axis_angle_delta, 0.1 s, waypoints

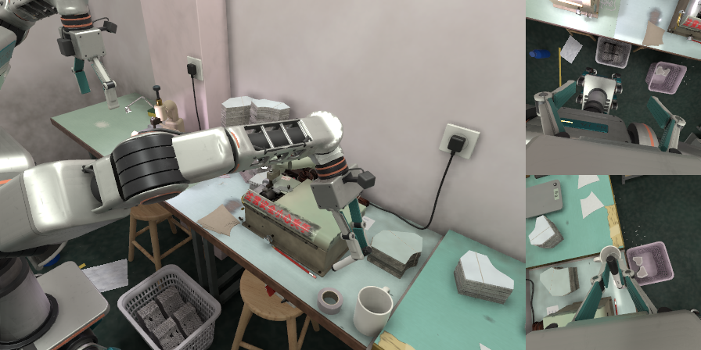R 598 -775 240, 0 -50 -87, -100 0 0, 19. L 411 -80 443, 0 0 -100, 0 -100 0, 144. Camera 65 -974 796, 61 55 -57, 67 -74 0

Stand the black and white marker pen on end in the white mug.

right position: 1.0 -7.6 -1.0; rotation: -1.00 0.00 0.02 17.5; gripper: 0.0
left position: 0.0 0.0 0.0
